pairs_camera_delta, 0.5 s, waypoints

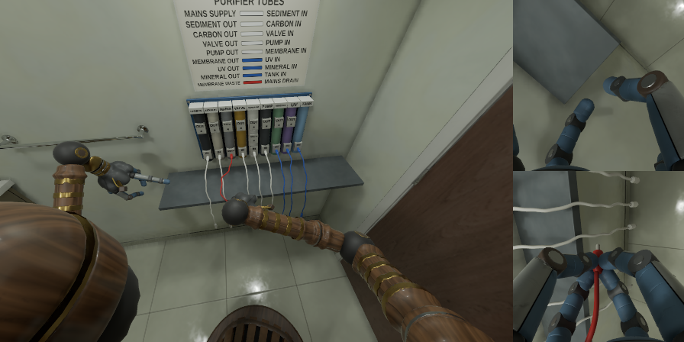R -39 170 803, 9 16 98, -65 75 -6, 8, tips 0 -14 178, 13 0 178, 0 14 178, -15 0 178. L -532 80 790, 21 48 85, 7 86 -50, 24, tips 0 22 179, 146 0 158, 0 -22 179, -146 0 157. Base. Head 15 44. Camera 1587, 0 -72 -70

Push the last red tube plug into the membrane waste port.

R: position x=+27 y=-121 z=-53 rotation rx=+13.1 ry=-4.1 rz=-35.7 grip=-8 thumb thumb_x=+0 thumb_y=+18 thumb_z=-11 index index_x=-27 index_y=+0 index_z=-19 middle middle_x=+0 middle_y=-28 middle_z=-19 ring ring_x=+28 ring_y=+0 ring_z=-19 | L: position x=+0 y=+0 z=+0 rotation rx=+0.2 ry=+0.4 rz=-0.1 thumb thumb_x=+0 thumb_y=+0 thumb_z=+0 index index_x=+0 index_y=+0 index_z=+0 middle middle_x=+0 middle_y=-1 middle_z=+0 ring ring_x=+1 ring_y=+0 ring_z=+0 | base forward=+0 left=+0 turn_left=+0.0 | head pan=-0.1 tilt=+0.0
